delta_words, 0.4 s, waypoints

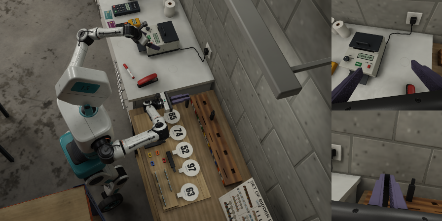R 213 1873 1121, 96 0 30, 30 0 -96, 13. L -23 1697 1416, 48 79 39, 63 0 -78, 128. Base. Camera 2058, 4 88 48, 100 -4 0

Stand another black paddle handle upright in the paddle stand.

R right 101 down 2 away 31 tipleft 2 close 13 L right 0 B500500500
